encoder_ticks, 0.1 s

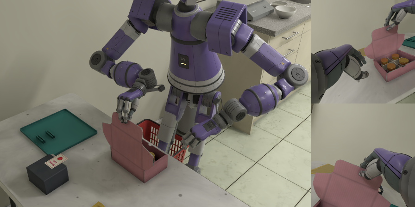R joints 53 33 -78 127 -33 -85 95, 454 -25 251, 63 18 -75, 77 -17 61, 0, tips 16 39 124, 24 54 126, 5 51 125, -10 42 57. L joints -10 61 -4 125 58 -23 14, 365 207 175, 15 -43 -89, -92 27 -29, 25, tips 15 -27 124, 23 -67 125, 6 -67 125, -10 -40 66. Torso joints 496. Base. Camera 1358 671 1054, -72 -44 -54, -54 84 2
2648,2429,1157,3493,1670,1081,3123,0,16,39,124,24,54,126,5,51,125,-10,42,57,1939,2746,1998,3470,2714,1784,2210,25,15,-27,124,23,-67,125,6,-67,125,-10,-40,66,496,0,0,2048

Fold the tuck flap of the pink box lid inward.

2623,2426,1116,3453,1535,1099,3162,0,17,58,116,20,40,120,5,43,120,-10,43,56,1941,2746,1998,3469,2714,1783,2211,25,15,-27,124,23,-67,125,6,-67,125,-10,-39,66,496,0,0,2048
